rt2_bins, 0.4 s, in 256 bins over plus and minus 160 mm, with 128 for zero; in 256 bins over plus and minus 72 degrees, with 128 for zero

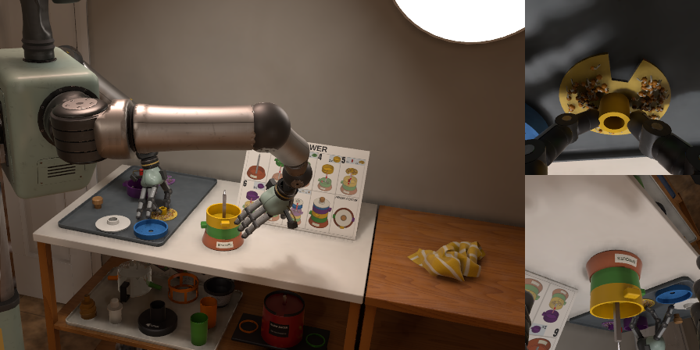R 604 -84 168, -4 54 -84, -100 -7 0, 126, tips 0 -75 145, 23 74 147, 0 74 147, -23 74 147. L 488 366 33, 15 -27 -95, 87 48 0, 19, tips 0 21 145, 23 -98 134, 0 -16 146, -23 -99 132. Base. Camera -217 -1292 937, 51 76 -39, 84 -53 6

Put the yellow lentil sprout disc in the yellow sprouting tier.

0 128 128 128 128 128 128 0 128 128 128 128 128 128 128 128 128 128 128 128 128 127 155 128 128 129 247 128 127 127 128 132 132 128 131 127 128 134 132 128 128 128
